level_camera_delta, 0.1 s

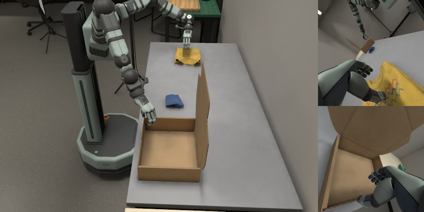R -48 781 884, 0 100 0, 67 0 -75, 50, tips 13 8 104, 17 70 105, 3 71 105, -11 71 102. L 175 840 1690, -5 95 -31, 12 31 94, 60, tips 13 -3 105, 17 -75 106, 4 -75 105, -11 -76 102. Base. Camera 1702, 0 63 78, 100 0 0

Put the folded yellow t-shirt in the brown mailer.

R500500500500500500500t500501500i500499500m500499500r500500500 L500500500500500500500t500499500i500500500m500500500r500500500 B508547500
